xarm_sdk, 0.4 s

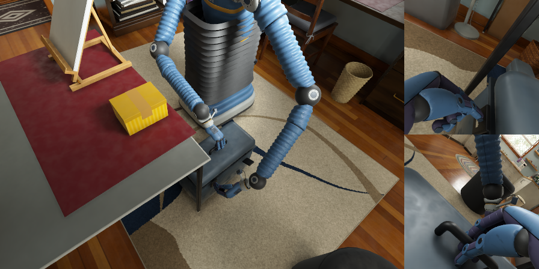R 415 492 351, -2 18 -98, -7 98 18, 2, tips 14 28 145, 22 47 142, 6 42 140, -11 46 139. L 538 641 269, 19 -86 -47, -84 -39 38, 0, tips 14 -45 142, 13 -55 146, 7 -35 81, -9 -31 70. Camera 938 991 1462, -36 -45 -81, -80 60 3
right.set_servo_cartesian([415.4, 492.2, 350.9, 169.7, -0.3, -175.6])
right.set_gripper_position(16)
right.move_thumb(13.8, 27.6, 144.6)
right.move_index(22.1, 47.4, 142.1)
right.move_middle(5.7, 42.2, 140.2)
right.move_ring(-11.2, 46.2, 139.5)
left.set_servo_cartesian([538.5, 640.7, 268.9, 141.1, -52.7, -32.0])
left.set_gripper_position(0)
left.move_thumb(14.5, -45.4, 141.6)
left.move_index(13.2, -55.3, 145.8)
left.move_middle(6.5, -35.1, 81.3)
left.move_ring(-8.8, -31.1, 70.3)

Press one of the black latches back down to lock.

right.set_servo_cartesian([417.0, 490.3, 331.2, 167.8, 0.1, -175.8])
right.set_gripper_position(0)
right.move_thumb(16.8, 52.6, 143.2)
right.move_index(18.8, 30.4, 133.4)
right.move_middle(5.5, 38.4, 137.7)
right.move_ring(-10.4, 38.9, 135.5)
left.set_servo_cartesian([507.5, 669.1, 267.8, 148.3, -56.8, -41.3])
left.move_thumb(16.3, -33.3, 140.8)
left.move_index(13.3, -50.6, 144.6)
left.move_middle(6.5, -34.3, 80.8)
left.move_ring(-8.8, -31.0, 70.3)
